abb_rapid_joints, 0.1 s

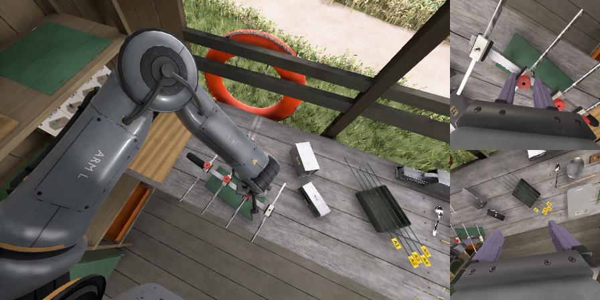R joints 137 12 130 62 69 62 26, 538 -525 488, 1 1 -100, -10 -100 -1, 94. L joints 110 -5 -136 106 -40 8 -149, 382 4 124, 0 0 -100, -26 97 0, 36. Torso joints 586. Base. Camera 217 25 798, 40 18 -90, 40 -91 0
T_ROB_R: MoveAbsJ [136.5,12.1,130.0,62.4,69.0,61.7,26.4], vmax, fine, tool0;
T_ROB_R: g_MoveTo 94.0;
T_ROB_L: MoveAbsJ [110.0,-4.9,-136.2,106.1,-39.6,7.6,-149.1], vmax, fine, tool0;
T_ROB_L: g_MoveTo 36.0;
Set_torso [586.2];
Set_base [0.0,0.0,0.0];

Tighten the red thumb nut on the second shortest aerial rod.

T_ROB_R: MoveAbsJ [136.6,12.2,130.2,62.2,69.1,61.9,26.6], vmax, fine, tool0;
T_ROB_L: MoveAbsJ [105.2,-0.6,-130.1,105.1,-47.9,5.2,-125.5], vmax, fine, tool0;
Set_torso [584.9];
Set_base [0.0,-0.1,0.0];
